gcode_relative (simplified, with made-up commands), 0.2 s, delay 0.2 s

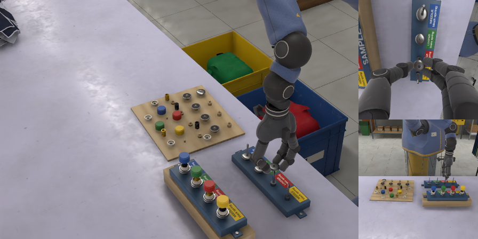R 660 -423 1003, 0 1 -100, -79 62 1, 21, tips 0 -23 176, 15 20 178, -15 21 177. Base. Camera 1848 -162 2124, -71 -32 -62, -38 92 -4

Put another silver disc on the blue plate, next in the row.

G91 G1 X0.0 Y0.4 Z-4.5 A0.0 B0.0 C0.0 S5.9
